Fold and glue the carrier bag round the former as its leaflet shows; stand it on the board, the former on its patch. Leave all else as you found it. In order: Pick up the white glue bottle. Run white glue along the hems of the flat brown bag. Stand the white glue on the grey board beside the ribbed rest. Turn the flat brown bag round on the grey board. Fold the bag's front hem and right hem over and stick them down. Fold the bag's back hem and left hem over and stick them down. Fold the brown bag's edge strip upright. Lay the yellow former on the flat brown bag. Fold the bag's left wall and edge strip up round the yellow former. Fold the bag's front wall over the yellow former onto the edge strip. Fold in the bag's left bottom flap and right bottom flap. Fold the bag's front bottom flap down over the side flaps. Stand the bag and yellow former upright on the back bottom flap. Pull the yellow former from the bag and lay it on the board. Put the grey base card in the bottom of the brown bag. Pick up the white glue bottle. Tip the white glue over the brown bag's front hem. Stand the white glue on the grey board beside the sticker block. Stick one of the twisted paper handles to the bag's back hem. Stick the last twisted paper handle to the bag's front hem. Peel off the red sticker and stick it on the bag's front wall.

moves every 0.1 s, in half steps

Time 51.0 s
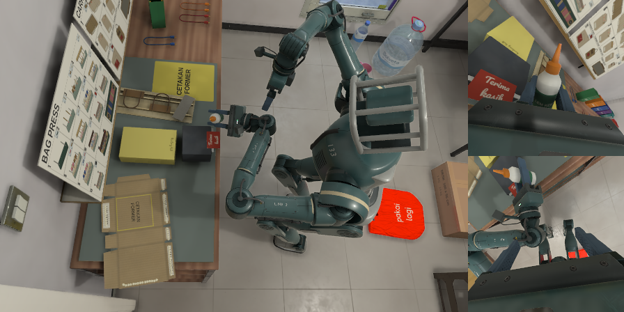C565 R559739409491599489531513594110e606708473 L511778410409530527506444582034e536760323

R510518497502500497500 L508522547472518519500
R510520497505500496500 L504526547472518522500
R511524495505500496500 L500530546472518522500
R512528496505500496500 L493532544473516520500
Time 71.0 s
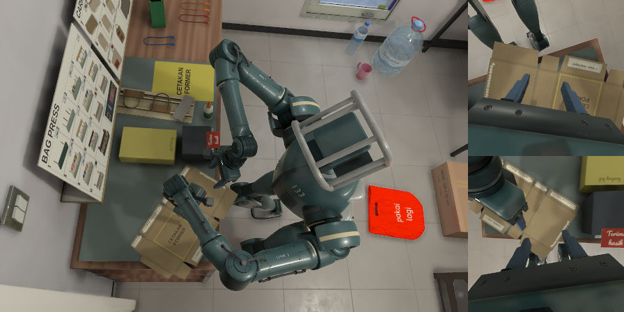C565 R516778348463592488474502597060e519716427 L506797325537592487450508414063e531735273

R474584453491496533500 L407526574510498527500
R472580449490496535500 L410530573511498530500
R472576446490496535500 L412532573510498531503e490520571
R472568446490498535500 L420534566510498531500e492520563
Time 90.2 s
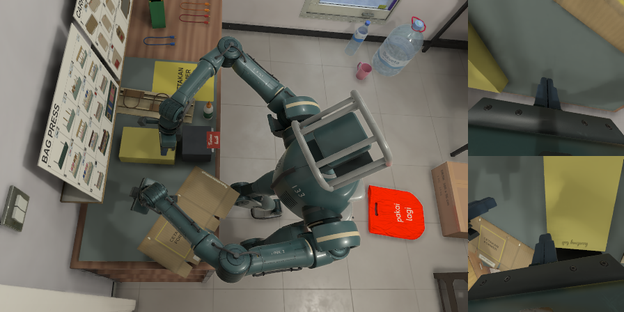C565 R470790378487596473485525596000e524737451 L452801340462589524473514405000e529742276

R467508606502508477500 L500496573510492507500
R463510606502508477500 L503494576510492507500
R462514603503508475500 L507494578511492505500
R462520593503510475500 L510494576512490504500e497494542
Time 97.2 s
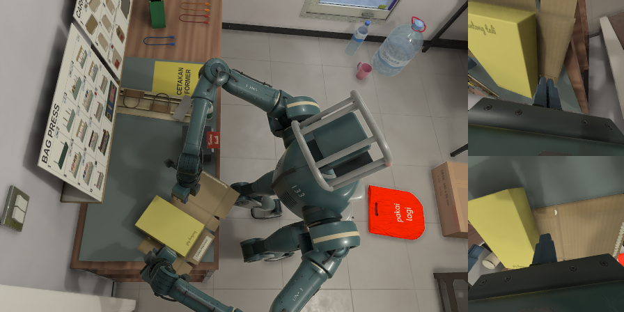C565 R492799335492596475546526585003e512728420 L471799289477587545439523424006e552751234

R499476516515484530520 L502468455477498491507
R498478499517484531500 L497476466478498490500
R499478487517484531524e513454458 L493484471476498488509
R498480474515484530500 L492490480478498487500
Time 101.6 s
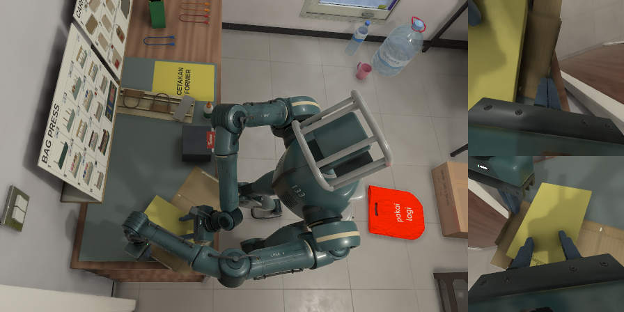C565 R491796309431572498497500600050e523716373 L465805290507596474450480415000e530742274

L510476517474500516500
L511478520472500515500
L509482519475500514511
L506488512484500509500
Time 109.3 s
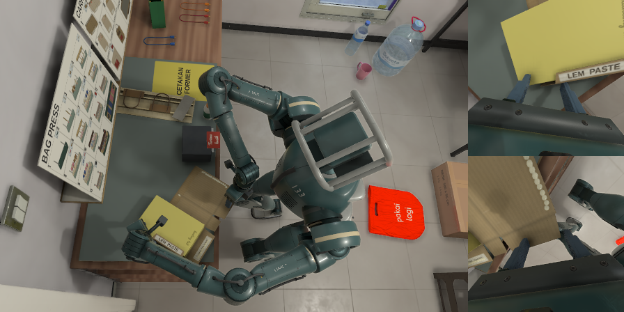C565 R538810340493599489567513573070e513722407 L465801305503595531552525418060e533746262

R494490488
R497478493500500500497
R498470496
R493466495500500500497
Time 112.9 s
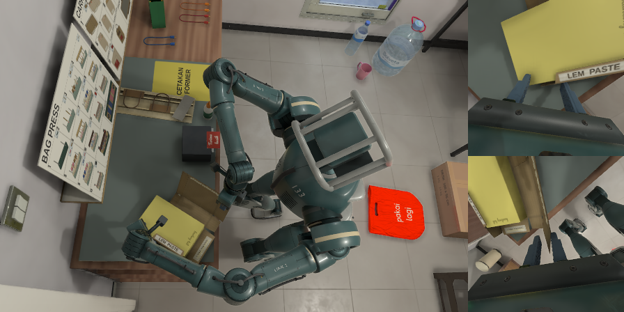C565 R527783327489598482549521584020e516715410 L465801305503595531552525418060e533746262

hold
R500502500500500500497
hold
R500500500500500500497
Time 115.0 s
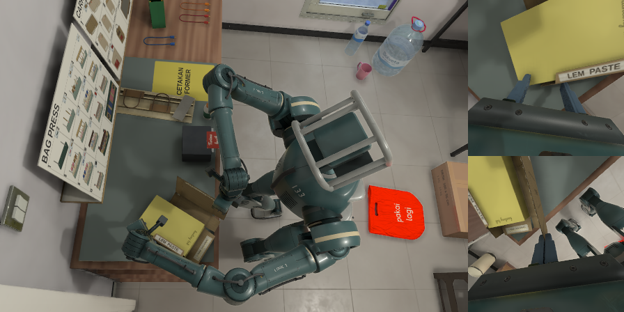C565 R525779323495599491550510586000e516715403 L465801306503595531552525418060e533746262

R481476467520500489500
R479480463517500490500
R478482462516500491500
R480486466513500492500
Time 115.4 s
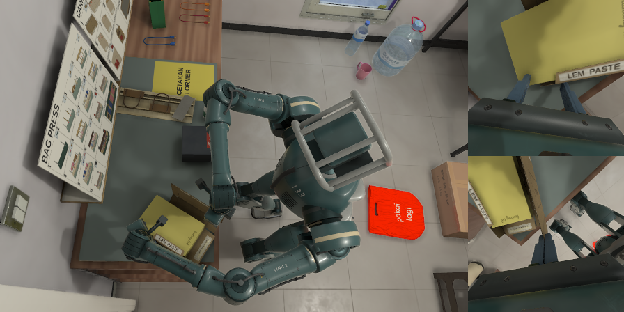C565 R521774316503600505550494586000e517716389 L465801306504595531552525418060e533746262

R496500492503500500500
R511514520491500506500
R519520535483500510500
R519520535483500510511e497488564
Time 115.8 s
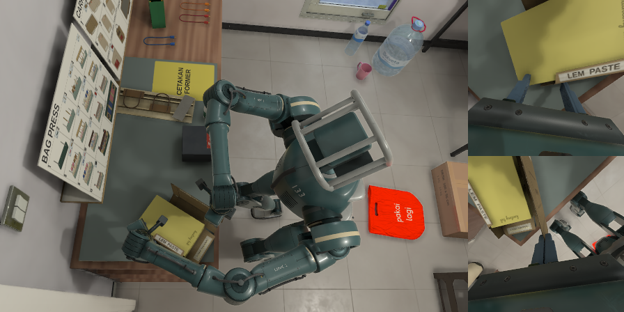C565 R522776318501600502550498586000e517716392 L465801306503595531552525418060e533746262

R513516524488500506500e499490543
R506514512493500503521
R504512505
R502510504499498502507
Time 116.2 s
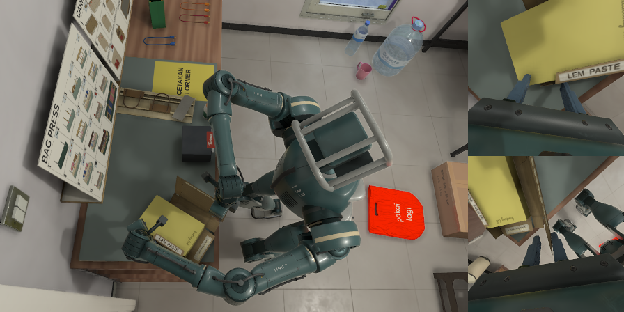C565 R524779321498600495550505586022e516715399 L465801306503595531552525418060e533746262

R503508502499484502500
R504506498499468504503
R503502495499460504500
R505502496499460504503
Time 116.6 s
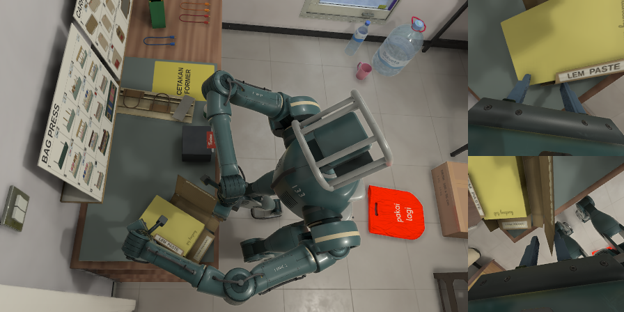C565 R525780321496600494534507594029e515716399 L465801306503595531552525418060e533746262

R504502498499460504500
R505502496498460506504
R503502495498460506500
R503504495498460503500
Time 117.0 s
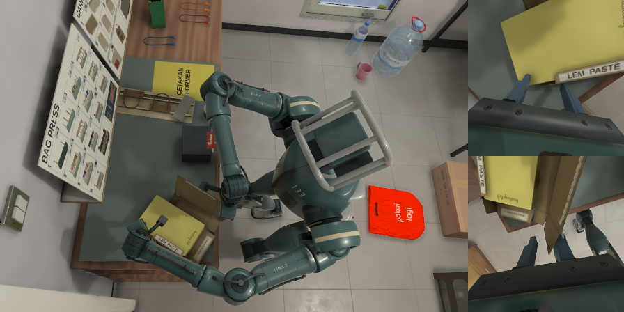C565 R526780321494599491505509599036e514719399 L465801306503595531552525418060e533746262

R505504496498462503500e498506503
R504502498499462504503
R504500501500460507500
R506500502500460507500
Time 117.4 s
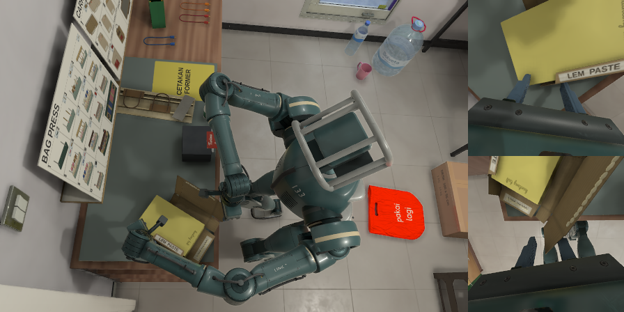C565 R527781320494599489476510597039e514720400 L465801306503595531552525418060e533746262

R508500503500460507500
R508500503500462507500
R507502505500462507500
R507502505500460507503
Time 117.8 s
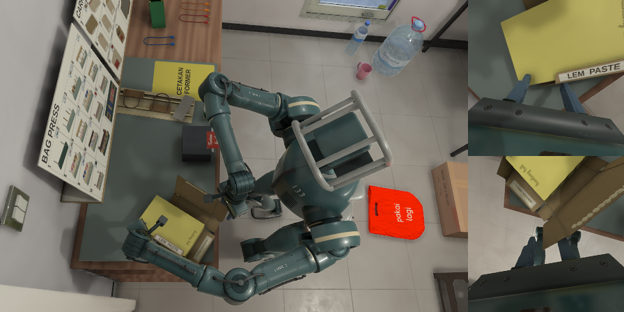C565 R528781321491599486449508586039e513722401 L465801306503595531552525418060e533746262

R508502503500460507500
R508500503500462507500
R504500505501462506500e499502509
R501502508503460507504
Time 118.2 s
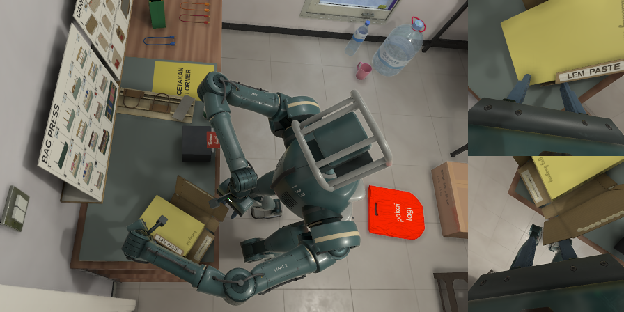C565 R530781322491598483427505568042e512723403 L465801306503595531552525418060e533746262

R500502510501460508500
R500502510501462508505
R496502509503466507500
R492502511503470507515
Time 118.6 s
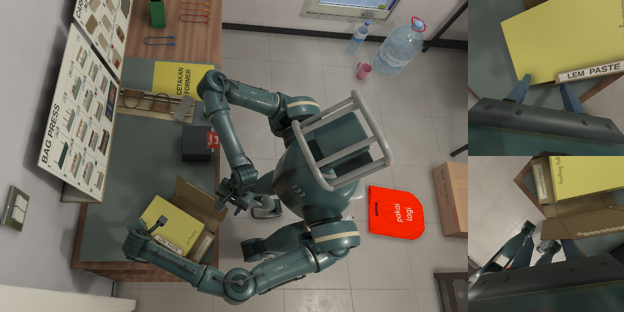C565 R529781324490598482411499546051e511725406 L465801306503595531552525418060e533746262

R481502516499482504500
R470502518494494501500
R459504506483506496500
R453508494472512490500
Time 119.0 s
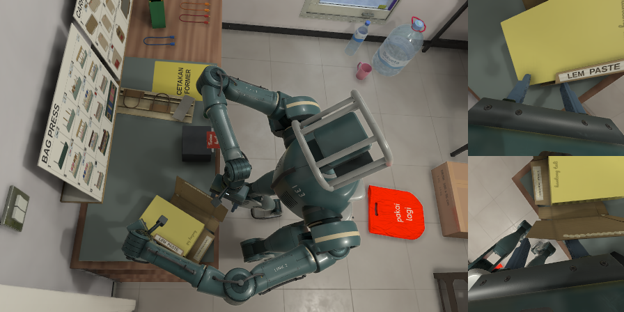C565 R524782327490597476408500540066e511728413 L465801306503595531552525418060e533746262

R449510486465514488500
R447510485466514486500
R450512487468516487500e502546550
R453518494471518485500e505542545
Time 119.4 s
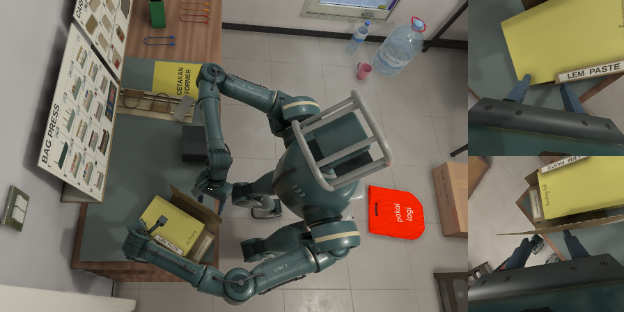C565 R513784324495589455414519547066e510739424 L465801306503595531552525418060e533746262

R460532509483524483500 Le502496501
R467544523494530481500
R477552530500528478500
R481558533502522477500
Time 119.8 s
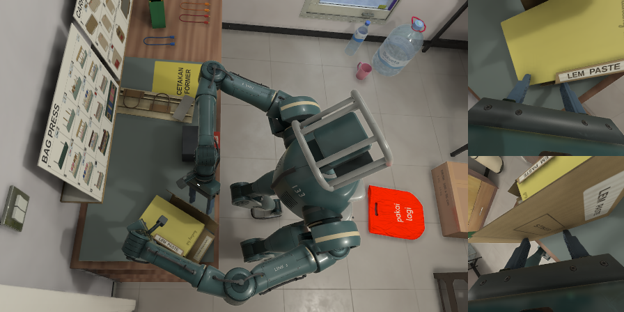C565 R506792328498586449428534560066e511746431 L465801306503595531552525418060e533746262

R489564534499508470500
R494564533496498471500
R500542522497494481500
R500516507
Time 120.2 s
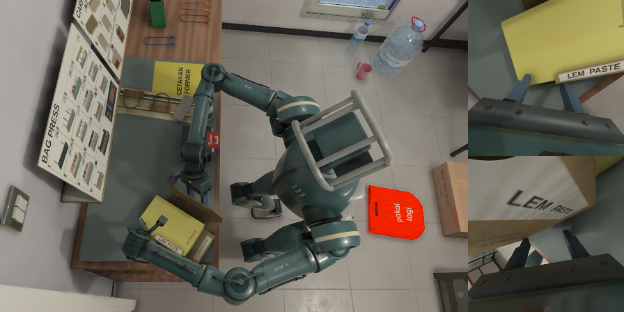C565 R504804334513584448436547561066e513755436 L465801306503595531552525418060e533746262

hold
hold
R492494487503514502500
R486488475505528503500
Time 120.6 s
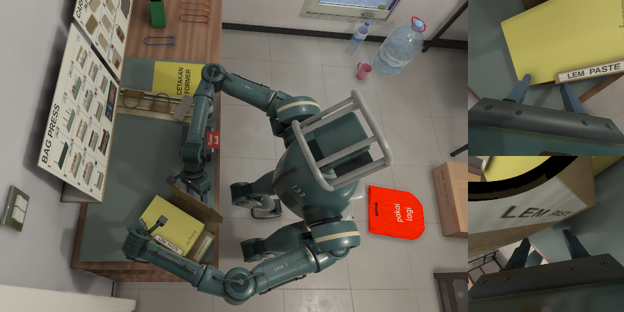C565 R504804333511585448438547563066e513755436 L465801306503595531552525418060e533746262

R483486469507534505500
R485486470507534505500
R483486471507534505500
R481484472508534503500e488466458
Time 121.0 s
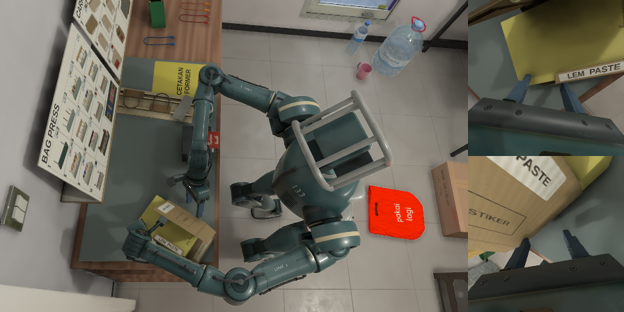C565 R501801327496587451454542578066e510750429 L465801305503595531552525418060e533746262

R479484471514530505500e487458445
R476486471521524508500
R480492473524518504500
R483498479522514503500
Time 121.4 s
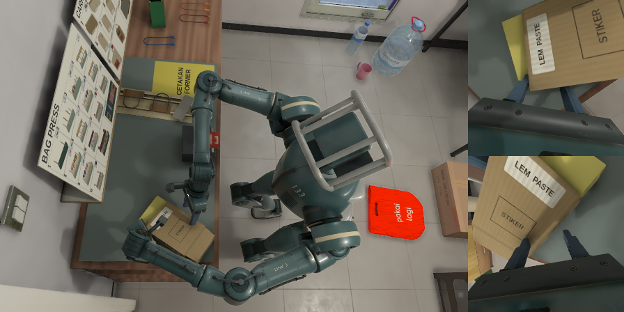C565 R497798321485592464467529590066e508741416 L465801305503595531552525418060e533746262

R489504485518512503500
R494508491515508503500
hold
R499506502504502501500
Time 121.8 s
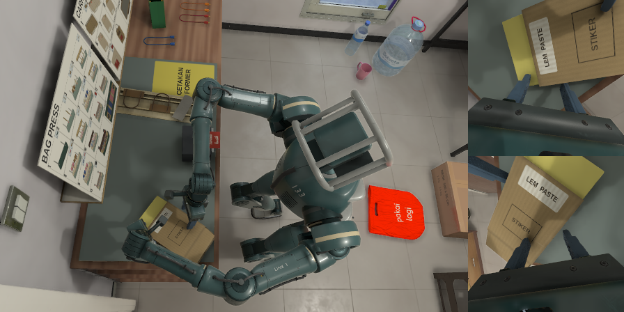C565 R495798319482595475472520594066e507739408 L465801305503595531552525418060e533746262

hold
hold
hold
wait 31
R502492504 L500486493
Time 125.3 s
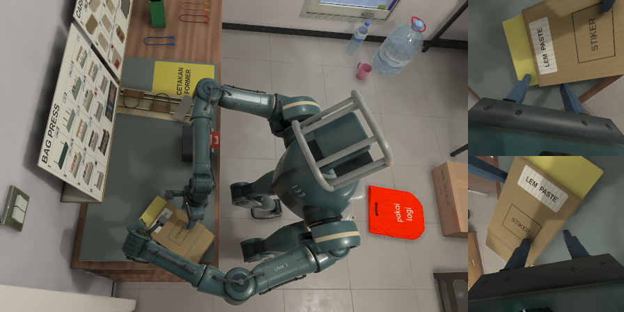C565 R496798319482595475473519594066e507739408 L465801306503595531552525418060e533746262

R503476510 L502468487
R505466511 L505456482
R508468510 L511460481
R505480506 L509476487
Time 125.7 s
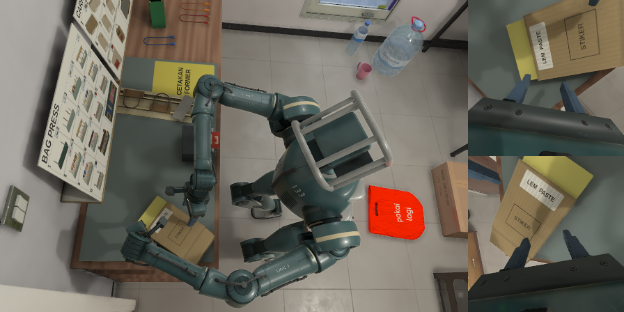C565 R496793321482595476473519594066e508736410 L466793302504595531552524418060e534743260

hold
hold
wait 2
R500500500 L500500500
R500492500e500490500 L500492500e501488498
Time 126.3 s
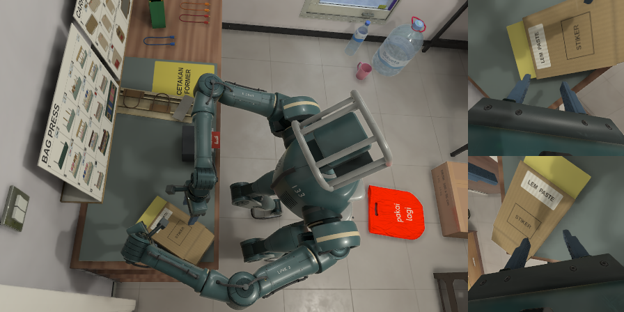C565 R497791321482595476473519594066e508735410 L466792302504595531552524418060e535742259

R500478500e500476500 L500480500e501474498
R500464500e500462500 L500464500e501460498
R500454500e500454500 L500452500e500452500
R500444500e502448501 L500442500e502446501
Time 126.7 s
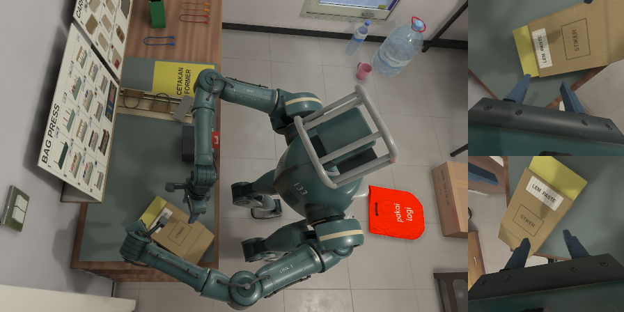C565 R497784321482595476473519594066e508728410 L466785302504595531552524418060e535734259

R500442500e502448501 L500442500e502448501
R500448500e502452501 L500448500e500452500
R500454500e500454500 L500456500e500456500
R500458500e500456500 L500458500e501456498
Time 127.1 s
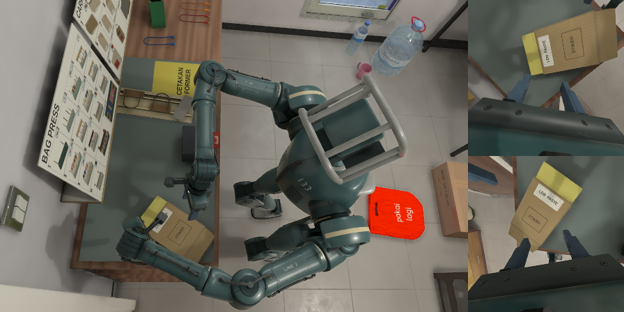C565 R497773321482595476473519594066e508718410 L466774302504595531552524418060e535724259

R500456500e500454500 L500456500e501456498
R500454500e500454500 L498454499e500454500
R500458500e500456500 L500458500e500454500
R500468500e498462499 L500466500e501460498
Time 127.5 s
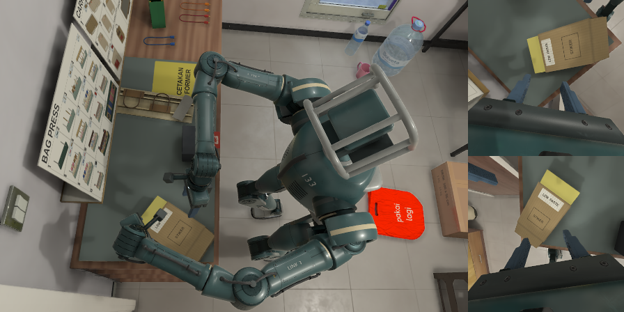C565 R497764321482595476473519594066e508708410 L466765301504595531552524418060e535715259

R500482500e498474499 L500480500e501476498
Le501490498
hold
hold
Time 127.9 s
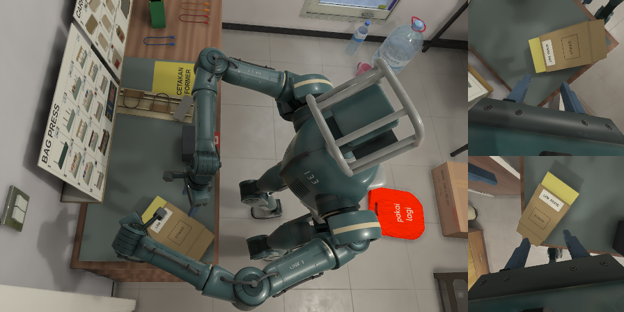C565 R497762321482595476473519594066e508705410 L466763302504595531552524418060e535711259

hold
hold
B500501498
B500506494
B500512488
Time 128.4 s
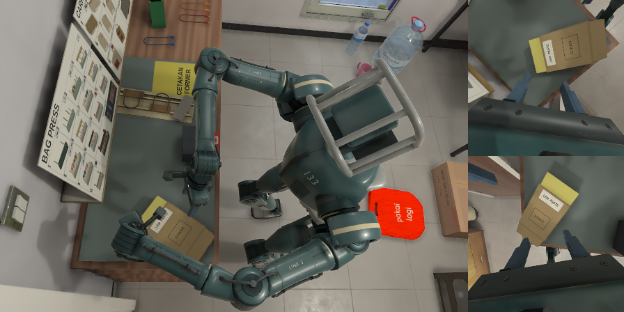C565 R496762321481595476474519595066e509705410 L466762302504595530551524418060e534711258

B500519482
B500525476
B501530472
B501533468
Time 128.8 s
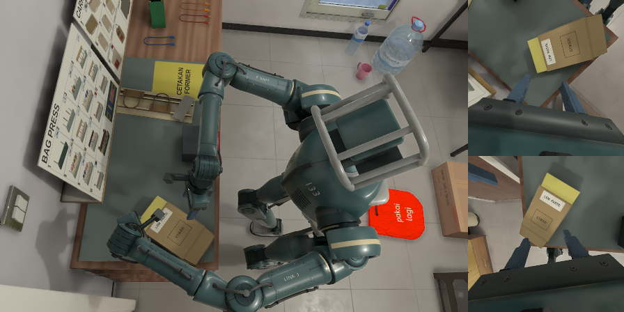C565 R496761318480595477481519596066e514705407 L465762301506595530545524414060e530711254

B501535466
B501536465
B501536466
B501534468
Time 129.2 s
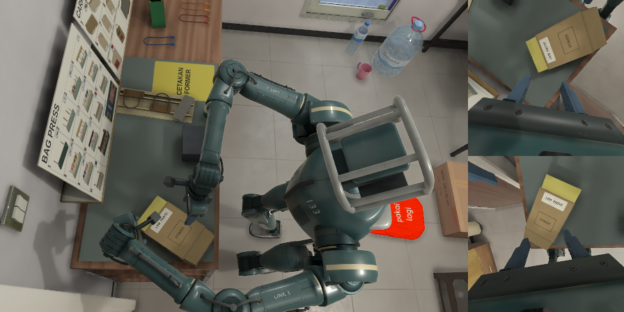C565 R496762314478595479491519598066e522705401 L462762301509595529536524410060e523711247

B501530470
B501526474
B501521479
B500515486
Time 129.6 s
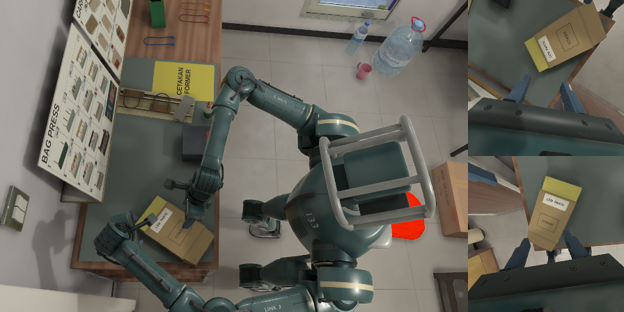C565 R495762312476595481498519598066e528705396 L461762301511595529530524408060e517711243

B500508492
hold
hold
R500500500
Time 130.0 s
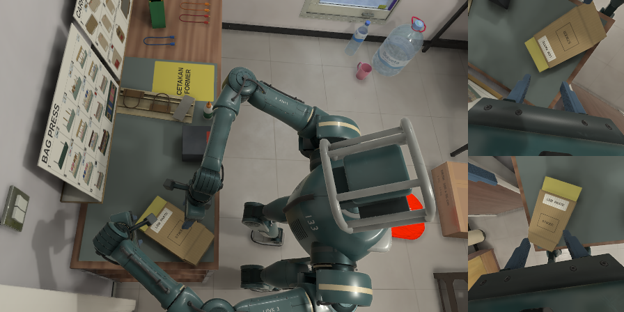C565 R495762312476595481498519598066e529705395 L460762301512595529529524407060e516711242

hold
hold
hold
R498498496496506499500 L508500496509488501500
R497496493491514499500 L517498490520476502500
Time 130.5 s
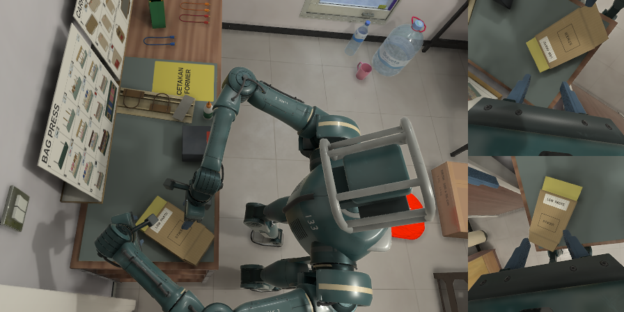C565 R495761311476595480501521598066e529705395 L462762301509594533534528410060e516711240

R497496490490518498500 L521498483525472503500
R497498490488518496500 L525500486526472501500
R495500494487516498500 L525502488527472500500
R495500494487516498500 L526502487527472500500
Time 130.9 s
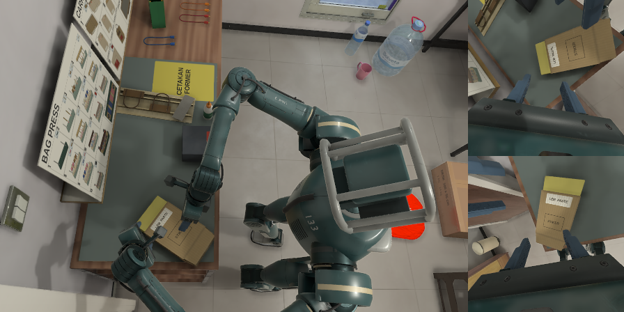C565 R494761310475593475514529595066e529706396 L467762298499586551551544426060e522714221

R496502492488518496500 L529504486526472498500
R494504491488518496497 L531508487525472496500
R493504493486518495500 L531508487525472496500
R492506494487518494494 L532510486526474494504e547516440
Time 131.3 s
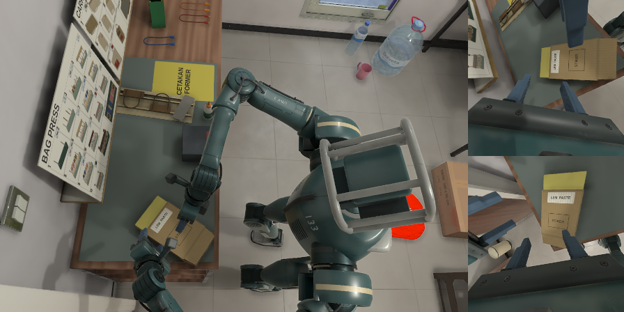C565 R493762308474592470527537589059e529708397 L473764295489576564565555447060e530719207

R493506493487518494500 L538512485526474494500
R493508493487518494494 L538514485527474492503
R492510494486518495500 L539518486527474492500
R491512496486518492494 L541518487527474492500
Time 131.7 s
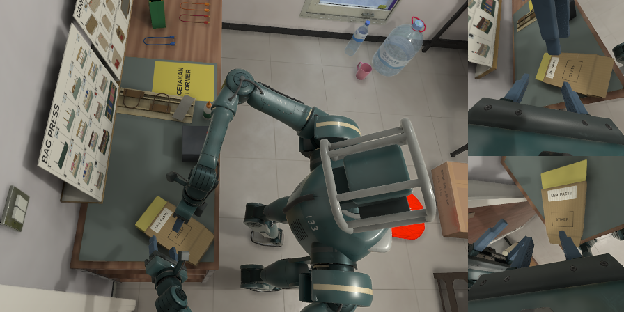C565 R491764307474590465540543581047e529711398 L481767292479563575576559472065e541723196

R491514496486518492500 L544520487526474491500
R489516495486518492494 L545522485525476488505
R489518495487518491500 L545524485525476488500
R491518496485518490491 L545526488525476488503
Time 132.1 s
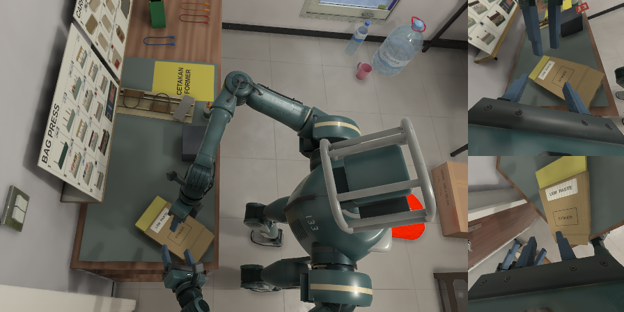C565 R489767306475588459553548570035e529715399 L490771289469550581583556497073e552727188

R490520498485520490500 L547530489525476488500
R488522499485520490494 L550532488526476487500
R487524498485520487500 L550534488526474487500
R488524499485520487491 L548536490525474486505
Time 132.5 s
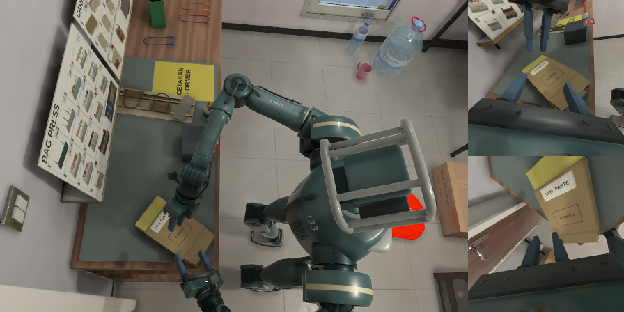C565 R486772305476585453567549556020e529720400 L501778286458538582586546523077e563730184

R488526499485520487500 L546538493525476486500e537526489
R487528501486520485492 L546540493523476484504e539534490
R487530501486520485500 L545542495523476484500e528530495
R489530502484520484493 L544542497520474485500
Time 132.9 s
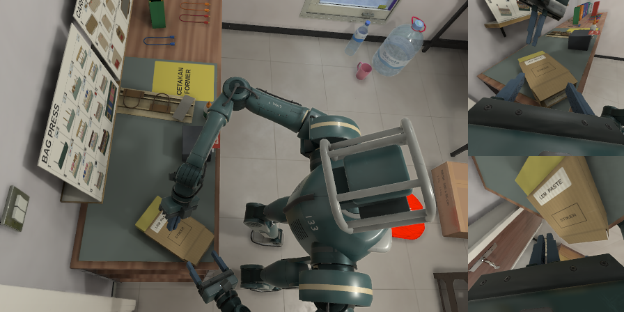C565 R484778305478582448579547540001e529726402 L510786285447530579584531545082e570735182

R489532505485520482500 L540544501520474485500
R488530504485520480500 L538546502520472485500
R488532506485520480500 L531546505519472484500
R490532508485520480500 L526544508518470485503
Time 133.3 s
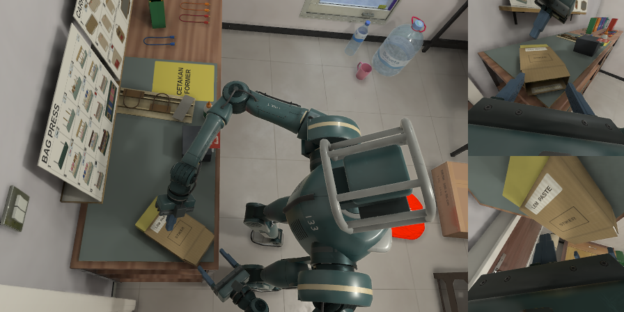C565 R481784307481579442590538523000e531732403 L518795286434526571575515564082e569742183

R493532510485518480500 L515542513515468486500
R493530510488518479500 L507538515512468486500
R496526509489518478500 L497534518511466488500
R498522510489516478500 L492530519510468490500
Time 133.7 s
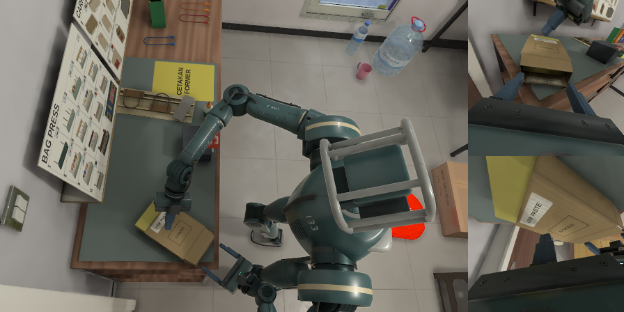C565 R480790309486576437597524508000e532738404 L519803289421526556558502581085e565755189

R499514509492510487500 L492518514505478493500e478542531
hold
R500500500500500500500
L500500500
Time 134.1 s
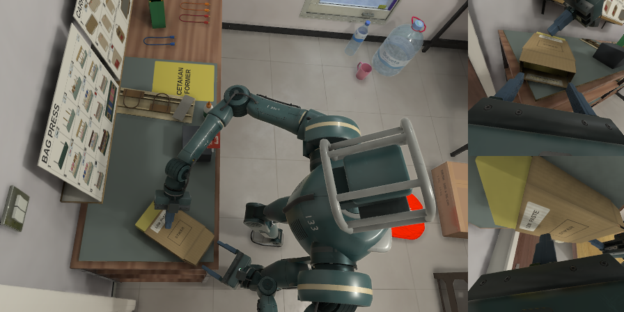C565 R480792310487575436598520504000e533740404 L518804290418527551553500585085e562760193

R500502500 L497500500
R500510500 L487502508
R500518500 L472502515
R500524500 L466502520
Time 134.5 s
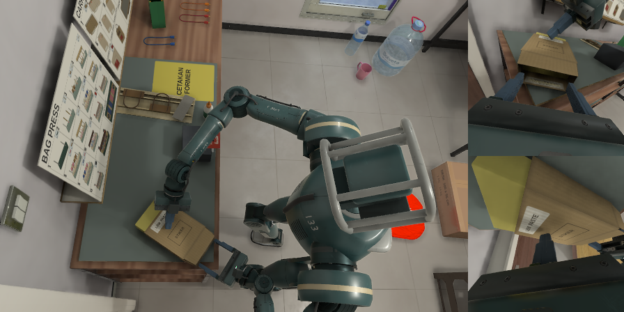C565 R480794310487575436598520505000e533741404 L514805292418527551553500585085e561761195

R500524500 L466502520
R501516498500502500500 L476514513
R500510500 L491524506
L501504498
